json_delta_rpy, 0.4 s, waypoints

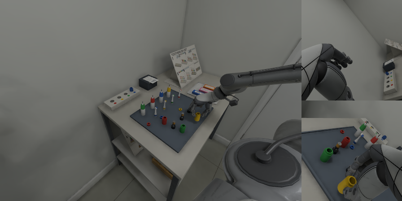R 399 -527 84, 0 0 -100, 79 62 0, 20, tips 16 32 134, 26 68 136, 7 69 135, -11 43 69. L 561 224 370, 42 -51 -75, -44 61 -66, 104, tips 9 10 133, 25 -112 135, 6 -113 135, -11 -113 131. Base. Head -32 37. Camera 127 -48 550, 67 -42 -61, -53 -85 0

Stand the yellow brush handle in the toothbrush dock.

{"right": {"position": {"x": 62.5, "y": 40.0, "z": 32.0}, "rotation": {"roll": 0.0, "pitch": 0.2, "yaw": 0.8}, "grip": 0.05, "thumb": {"thumb_x": 0.8, "thumb_y": 8.9, "thumb_z": -2.0}, "index": {"index_x": -1.0, "index_y": -5.0, "index_z": -2.0}, "middle": {"middle_x": 0.0, "middle_y": -5.9, "middle_z": -1.9}, "ring": {"ring_x": 0.0, "ring_y": 0.0, "ring_z": -4.4}}, "left": {"position": {"x": 0.6, "y": 0.1, "z": -0.3}, "thumb": {"thumb_x": 0.0, "thumb_y": -0.1, "thumb_z": 0.0}, "index": {"index_x": 0.0, "index_y": -0.1, "index_z": 0.0}, "middle": {"middle_x": 0.0, "middle_y": 0.1, "middle_z": 0.0}}, "head": {"pan": 0.1, "tilt": 0.0}}
